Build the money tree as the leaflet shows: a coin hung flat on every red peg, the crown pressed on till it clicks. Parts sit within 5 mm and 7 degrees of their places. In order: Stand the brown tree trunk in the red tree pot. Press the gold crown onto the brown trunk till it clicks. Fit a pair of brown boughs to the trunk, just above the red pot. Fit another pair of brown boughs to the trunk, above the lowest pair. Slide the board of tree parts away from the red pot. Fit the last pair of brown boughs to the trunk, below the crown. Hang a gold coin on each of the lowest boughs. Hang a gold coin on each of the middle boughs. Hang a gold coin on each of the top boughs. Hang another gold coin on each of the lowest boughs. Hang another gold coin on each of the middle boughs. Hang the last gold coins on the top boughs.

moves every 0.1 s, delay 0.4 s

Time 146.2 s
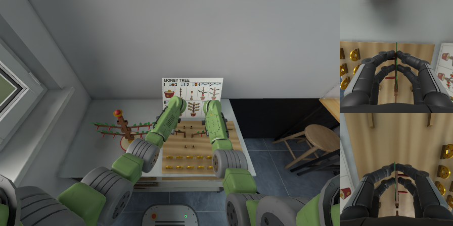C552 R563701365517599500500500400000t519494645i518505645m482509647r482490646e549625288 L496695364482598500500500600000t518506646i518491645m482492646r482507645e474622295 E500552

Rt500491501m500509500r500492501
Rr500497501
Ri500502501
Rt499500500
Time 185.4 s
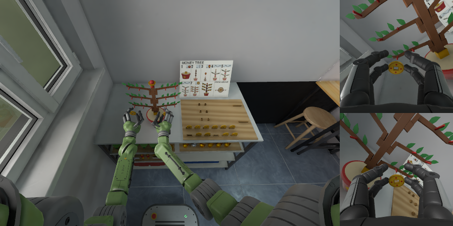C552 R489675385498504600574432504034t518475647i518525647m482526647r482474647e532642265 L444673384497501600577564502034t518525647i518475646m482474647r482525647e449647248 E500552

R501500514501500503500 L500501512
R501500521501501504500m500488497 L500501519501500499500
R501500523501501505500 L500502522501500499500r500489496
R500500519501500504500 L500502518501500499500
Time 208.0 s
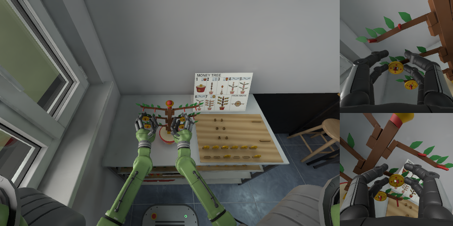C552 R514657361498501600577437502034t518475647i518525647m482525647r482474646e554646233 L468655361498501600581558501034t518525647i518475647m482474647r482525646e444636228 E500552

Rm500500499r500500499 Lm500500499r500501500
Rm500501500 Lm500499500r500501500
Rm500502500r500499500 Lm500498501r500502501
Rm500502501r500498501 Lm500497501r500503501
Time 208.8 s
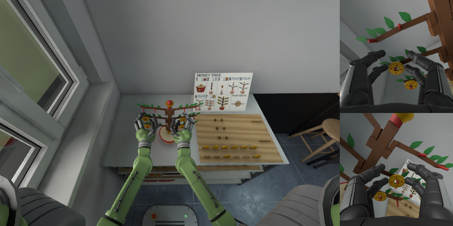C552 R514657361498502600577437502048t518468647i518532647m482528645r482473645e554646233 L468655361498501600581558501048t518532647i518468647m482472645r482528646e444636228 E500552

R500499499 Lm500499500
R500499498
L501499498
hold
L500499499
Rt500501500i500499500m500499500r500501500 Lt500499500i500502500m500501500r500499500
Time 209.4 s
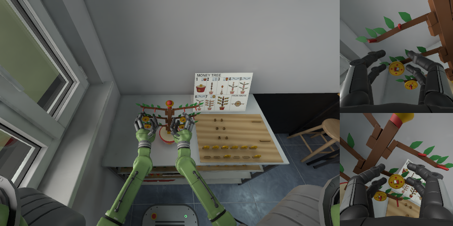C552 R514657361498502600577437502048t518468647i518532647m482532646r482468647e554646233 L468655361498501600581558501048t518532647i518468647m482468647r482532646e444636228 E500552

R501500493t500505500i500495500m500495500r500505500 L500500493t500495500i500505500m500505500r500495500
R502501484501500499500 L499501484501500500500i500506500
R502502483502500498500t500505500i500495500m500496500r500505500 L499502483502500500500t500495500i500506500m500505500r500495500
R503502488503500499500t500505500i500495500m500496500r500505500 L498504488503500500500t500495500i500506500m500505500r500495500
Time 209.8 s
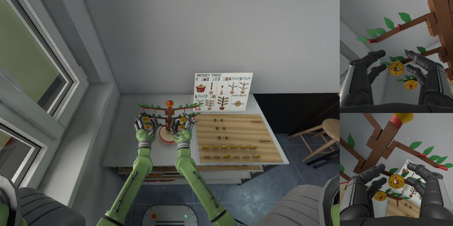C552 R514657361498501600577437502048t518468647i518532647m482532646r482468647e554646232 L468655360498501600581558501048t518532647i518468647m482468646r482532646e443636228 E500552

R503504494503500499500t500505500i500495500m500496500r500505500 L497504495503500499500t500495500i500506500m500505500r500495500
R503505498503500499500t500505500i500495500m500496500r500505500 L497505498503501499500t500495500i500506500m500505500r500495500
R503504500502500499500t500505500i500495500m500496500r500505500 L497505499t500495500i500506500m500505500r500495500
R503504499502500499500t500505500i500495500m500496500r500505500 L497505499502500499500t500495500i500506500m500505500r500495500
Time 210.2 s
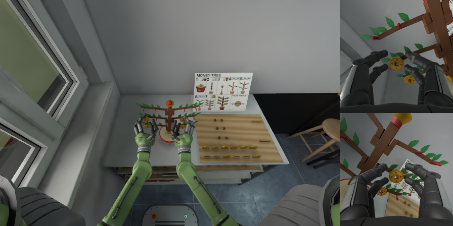C552 R515658356498500600576435501037t518474647i518527647m482527646r482473647e556645229 L468655355498499600581558502035t518526647i518475647m482473646r482526646e441636224 E500552

R503503499502500498500t500505500i500495500m500496500r500505500 L497503499502500499500t500495500i500506500m500505500r500495500
R503503499502501499500t500505500i500495500m500496500r500505500 L498503499502500499500t500495500i500506500m500505500r500495500
R502502500502501499500t500505500i500495500m500496500r500505500 L498503500502500500500t500495500i500506500m500505500r500495500
R502502501502500499500t500505500i500495500m500496500r500505500 L498502501t500495500m500505500r500495500
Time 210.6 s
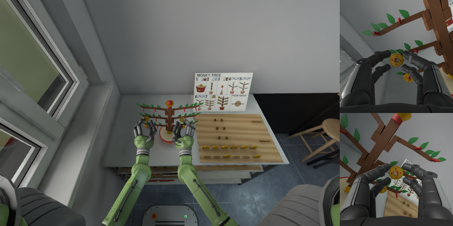C552 R516659355498497600576435499026t518480647i518521647m482523646r482478647e557645228 L467657354499496600582557503023t518520647i518481647m482478646r482521646e441638223 E500552

R502502502t500504500i500494500m500496500r500505500 L498502502501500500500t500496500m500505500r500495500
R501501502t500503500m500496501r500505500 L499501502m500505500r500496500
R500500502m500496501 L500500502t500496498i500507497m500506498r500494498
R500500501m500495500 L500500501t500499500i500500499m500502500r500499500
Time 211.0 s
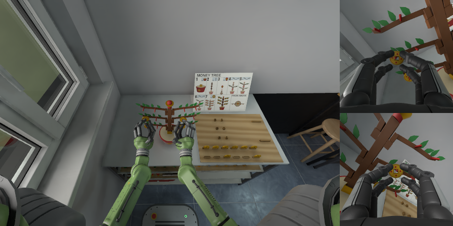C552 R517661355499494600574433497012t518487647i518515647m482518646r482485647e556646229 L466659355498493600582556505008t518513647i518489647m482485647r482515647e442639223 E500552

R500500502 L500500502i500499500
R500500504 L500500504t500501501r500501501
R500500505 L500500504
R501500504m500499500 L500500503
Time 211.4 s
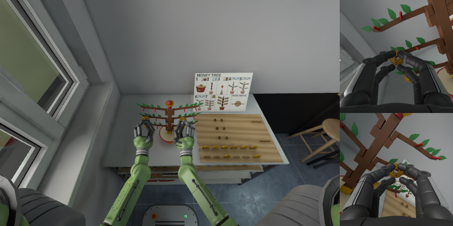C552 R517661356498493600574433496003t518491647i518510647m482513647r482490647e556646229 L465659356498492600583556506000t518508646i518493646m482491646r482509646e443640224 E500552

R501500504 L500500503
R500500504 L500500503
hold
hold
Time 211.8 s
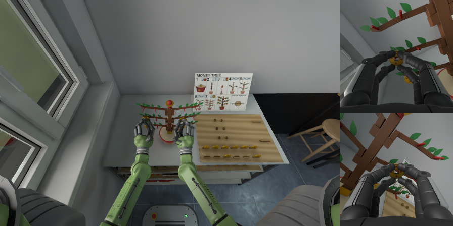C552 R517662358498493600574433497003t518491647i518510647m482510647r482491647e555646230 L465660357498492600583556506002t518509647i518491646m482490647r482510647e443641225 E500552

R500500491 L500499491
R501499479 L500499479
R504502478 L498503477
R507507484 L495508484
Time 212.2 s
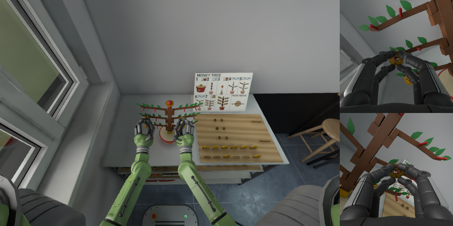C552 R517662359498493600574433496003t518491647i518510647m482510647r482491647e554647231 L465660358498492600583556506003t518509647i518491646m482490647r482510647e444641226 E500552

R510510493 L492512493
R510511498 L492513498
R507509501 L494509501
hold
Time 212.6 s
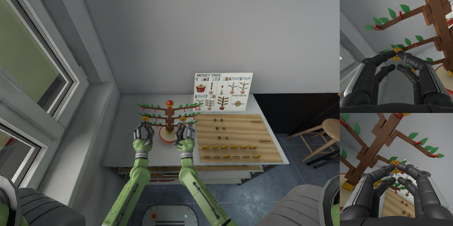C552 R518662353498493600574433497003t518491647i518510647m482510647r482491647e557646227 L465660352498493600583556505003t518509647i518491646m482490647r482510647e441639221 E500552

hold
R500499498
Rt500499500i500501500m500501500r500499500 L500500498t500501500i500499500m500499500r500501500
R501502497500500502500t500493500i500506500m500506500r500493500 L502502497500501498500t500507500i500493500m500493500r500506500
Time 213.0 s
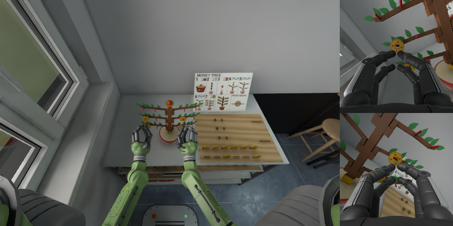C552 R522667352498493600574433497003t518491647i518510647m482510647r482491647e557646225 L462665351498492600583556506003t518509647i518491646m482490647r482510647e442641220 E500552

R503505495500500504500t500488500i500512500m500512500r500488500 L504506494499501496500t500512500i500488500m500488500r500512500
R506510490499500508500t500484500i500516500m500516500r500484500 L508510490499501494500t500516500i500483500m500484500r500516500
R508515485498500512500t500485500i500516500m500516500r500484500 L513515486498501491500t500515500i500484500m500485500r500516500
R510520480497499516500 L517520482498501488500
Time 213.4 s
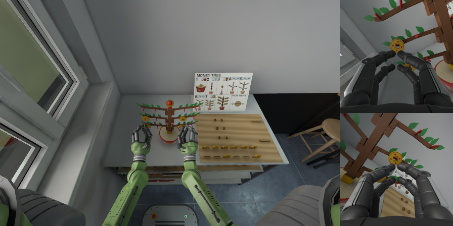C552 R522667352498493600574433496004t518490647i518510647m482510647r482490647e557646225 L462665351499492600583556505004t518510647i518490646m482490647r482510647e442641220 E500552

R512524477497499519500 L520525479498501486500
R514526474496500521500 L522528477497500485500
R515528473496500522500 L523529477497499484500m500499500
R515529473496500522500 L524530477497499483500
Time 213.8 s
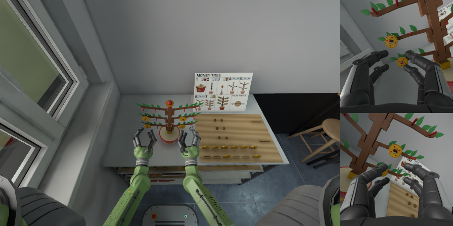C552 R524672347499495600583444498040t518472647i518527647m482527647r482473647e559645222 L466670346499495600589546503040t518528647i518473646m482473647r482527647e440640219 E500552

R515530473496500522500 L525530476497499483500
R514528474496501522500 L525529475497500483500
R514526475497501521500 L524528475496501484500
R512523478497501518500 L521524477496502486500
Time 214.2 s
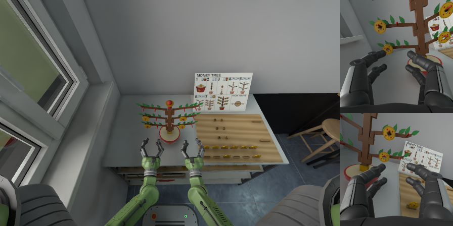C552 R530684336499500600596472501046t518469647i518531647m482531647r482469647e562643217 L475683336498499600597525502046t518531647i518469646m482470647r482531647e434642224 E500552

R510520482497501515500 L517520480496502488500
R507514487498501511500 L513514485496502491500
R505509491499501507500 L508510489497501494500
R502504495499500504500 L505505494
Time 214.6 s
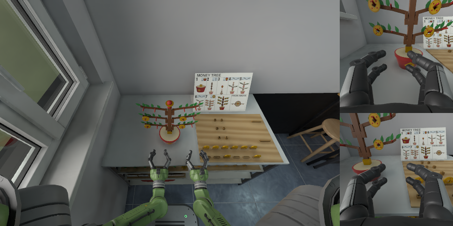C552 R536695325499505600600503501046t518469647i518531647m482531647r482469647e565641212 L485695325499504600600501501046t518531647i518469646m482470647r482531647e433644234 E500552

hold
hold
hold
hold
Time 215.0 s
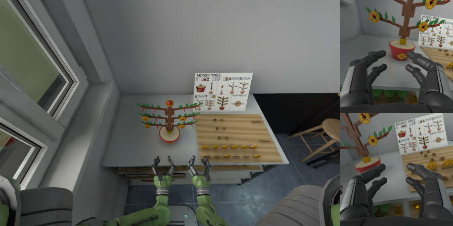C552 R539701320499508600598517500046t518469647i518531647m482531647r482469647e566641211 L490701320501508600600490500046t518531647i518469646m482470647r482531647e435645238 E500552

hold
R499500501 L500500501
L500500501500500499500
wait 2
R500500500 B500499500
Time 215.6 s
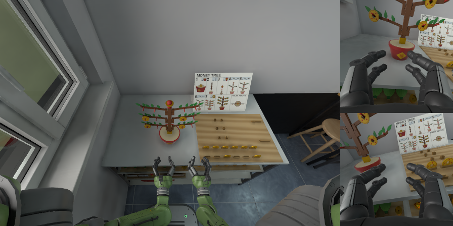C552 R539701320499508600598519500046t518469647i518531647m482531647r482469647e566641210 L490701319501508600599490500046t518531647i518469646m482470647r482531647e435645238 E500552

B500494500
B500486500
B500477500
B500469500
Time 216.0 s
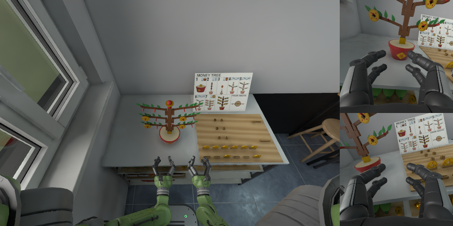C552 R539701320499508600598519500046t518469647i518531647m482531647r482469647e565641210 L490701319501508600599489500046t518531647i518469646m482470647r482531647e435645238 E500552

B500461501
B500454501
B500449500
B500444500
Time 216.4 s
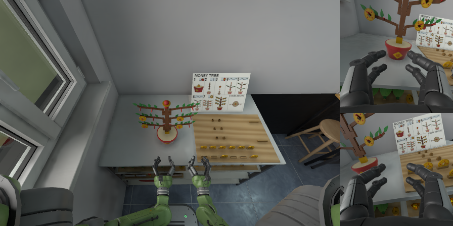C552 R540701320499508600598518500046t518469647i518531647m482531647r482469647e566641210 L492701319501508600599488500046t518531647i518469646m482470647r482531647e435645238 E500552

B500440501
L500500500 B500437501
B501436500
B501436500
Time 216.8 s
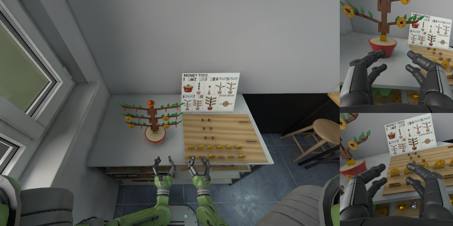C552 R539701320499508600598519500046t518469647i518531647m482531647r482469647e566641210 L491701320501508600599489500046t518531647i518469646m482470647r482531647e436645238 E500552

B500437501
B500439501
B500443500
B500448500
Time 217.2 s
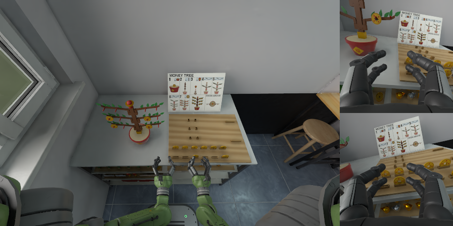C552 R539701320499508600598519500046t518469647i518531647m482531647r482469647e562641211 L490701320501508600599489500046t518531647i518469646m482470647r482531647e431645238 E500552

B500454500
B500461501
B500469501
B500477500
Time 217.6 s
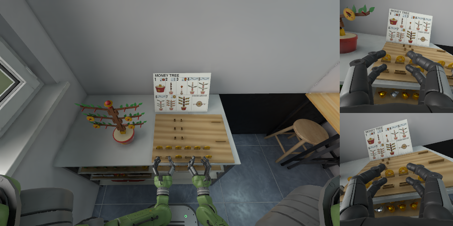C552 R538701320498508600598519500046t518469647i518531647m482531647r482469647e562641210 L490701320501508600599489500046t518531647i518469646m482470647r482531647e431645238 E500552

B500485500
hold
hold
hold
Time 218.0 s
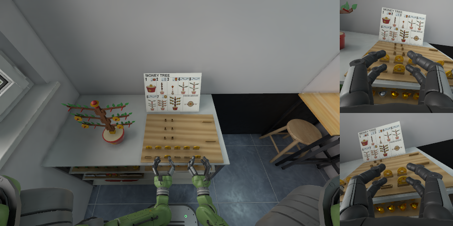C552 R538701320498508600598519500046t518469647i518531647m482531647r482469647e564641210 L489701320501508600599489500046t518531647i518469646m482470647r482531647e433645238 E500552

R498505504 L499506505 B500500500
R500512509 L501512510500500499500
R502517513 L502516514
R502519515499500499500 L502518516499501498500
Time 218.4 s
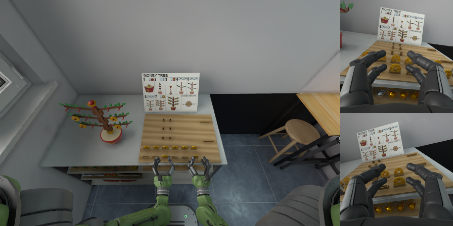C552 R539701320498508600598519500046t518469647i518531647m482531647r482469647e565641211 L490701320501508600599489500046t518531647i518469646m482470647r482531647e434645238 E500552

R500515513 L500515514
R499509510 L499510510
R499506508 L499506508
R500504507 L499505507
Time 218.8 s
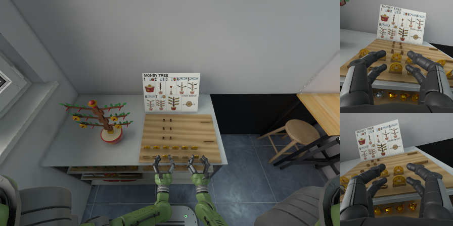C552 R539707324499508600598519500046t518469647i518531647m482531647r482469647e560643214 L490707324501508600599488500046t518531647i518469646m482470647r482531647e439647239 E500552

R500502505 L500502504
hold
hold
L500500500
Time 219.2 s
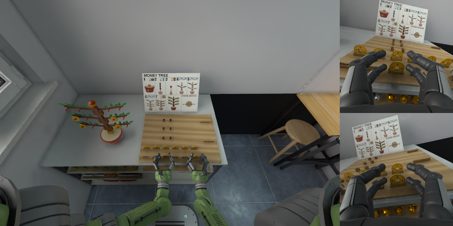C552 R539711328499509600598518500046t518469647i518531647m482531647r482469647e556646219 L490711329502509600599486499046t518531647i518469646m482470647r482531647e445648240 E500552

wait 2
R501500499t500505500i500495500m500495500r500505500 L501500500t500495500i500504500m500505500r500495500
L502499500
R501500499t500502500i500499500m500498500r500502500 Lt500495500i500504500r500495500
Rt500508498i500489497m500489497r500511497 Lt500497499i500504499m500504499r500496499
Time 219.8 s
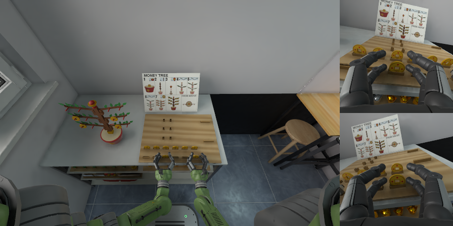C552 R539711329499509600598518500046t518469647i518531647m482531647r482469647e555646221 L490711329502509600599486499046t518531647i518469646m482470647r482531647e446648241 E500552

R500494500t500515495i500478493m500478493r500522493 L500494499t500491497i500512497m500513496r500486496
R500487499t500517493i500475490m500474490r500526490 L500487499t500486495i500520493m500522492r500478492
R499480497501501499500t500494502i500508503m500500501r500501501 L499480498501500501500t500490497i500515496m500520494r500480494
R497475495501503497500i500517506m500500501 L498475497501501502500t500508503i500491504m500500501r500500501
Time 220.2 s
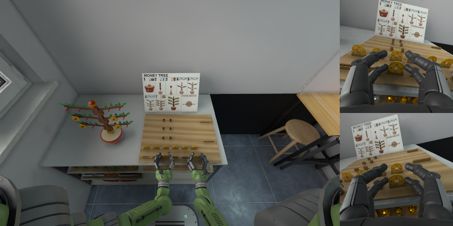C552 R539711329499509600598518500038t518473647i518527647m482527647r482472647e555646220 L491711330502509600599487499037t518526647i518473646m482473647r482527647e446648241 E500552

R493470495501505493500 L494471500501503505500m500500501
R489469495501506490500 L490470505501504508500i500487504
R487471495501508489500 L488469508502505509500m500502500r500498500
R488473496500508488500m500497499r500503499 L488470509502505509500m500503500
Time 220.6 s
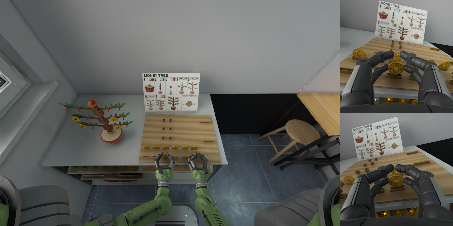C552 R540708329499509600598518499002t518488641i518506640m482525646r482475646e556645216 L491708329502509600599487499011t518515643i518487642m482475646r482525646e442647239 E500552

R490479497500507490500 L491477507502504507500r500497500
R493486497500505494500m500496499 L494484504502502504500
R496493499r500503499 L497492501502501502500m500503499r500496499
R499497500500501499500m500496499r500504499 Lm500504499
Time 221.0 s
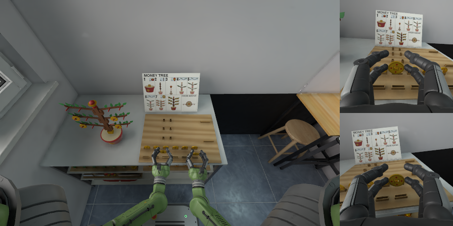C552 R536695327507507599599507493034t518475647i518525647m482527647r482473647e569642217 L488695331506509599600495495033t518525647i518476647m482473647r482527647e434644232 E500552

hold
Rm500495499 L500500500500500500500r500496499
hold
Rr500505499 Lm500505499
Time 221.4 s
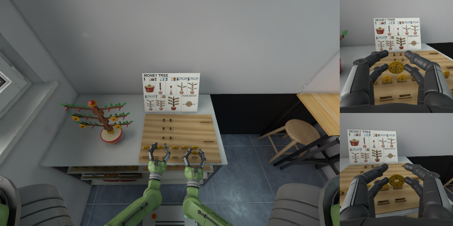C552 R533687325516507598599496484034t518475647i518525647m482527647r482473647e573642222 L485686333510507599599504490034t518525647i518475647m482473647r482527647e431641226 E500552

Rm500495499 Lr500495499
Lr500495498
Rm500494499 Lm500505498 B500502500
Rr500506498 Lm500506498 B500508500
B500517500
Lr500494499 B500526500
B500535500
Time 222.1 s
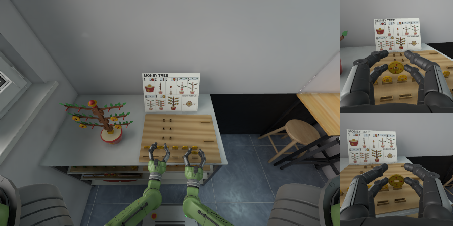C552 R533687325517506598599495484034t518475647i518525647m482526647r482474647e573642222 L485686333510507599599505489034t518525647i518475647m482474647r482526647e431641226 E500552

Rm500493498r500506499 Lm500506499 B499543500
B499549499
B500554499
Rm500493498r500507499 Lr500493499 B500559500
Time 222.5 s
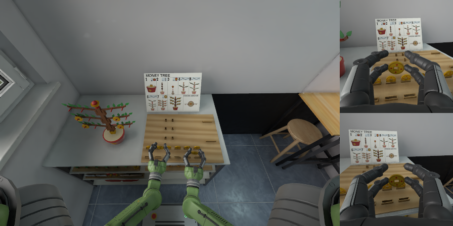C552 R532687325517507598599495484034t518475647i518525647m482526647r482474646e570642222 L484686333510507599599505490034t518525647i518475647m482474647r482526646e429641226 E500552

B499563500
Lm500507499 B499565500
Rr500508498 Lm500507498r500493498 B500565500
B500565500
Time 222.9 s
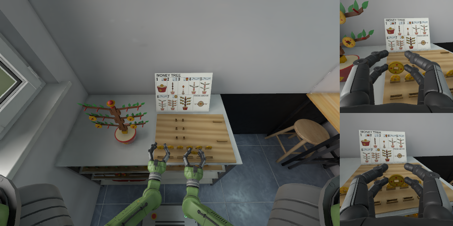C552 R532687326517506598599495484034t518475647i518525647m482526647r482474647e569642223 L485686333510507599599505490034t518525647i518475647m482474647r482526647e428641226 E500552

Lm500508498 B499563499
Rr500509498 B499559499
Lr500492498 B499554500
Rm500492499 B500549500
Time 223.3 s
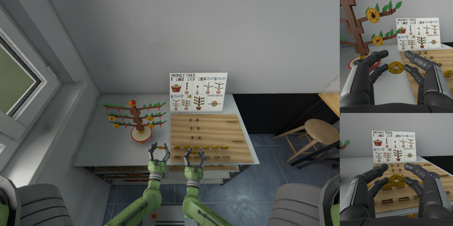C552 R533687325517506598599495484034t518475647i518525647m482525646r482473647e569642222 L485686333510507599599505489034t518525647i518475647m482474647r482526647e427642226 E500552

B500542500
Lm500508498 B500534500
Rm500492498r500509498 B499526500
Lm500509498 B500517499
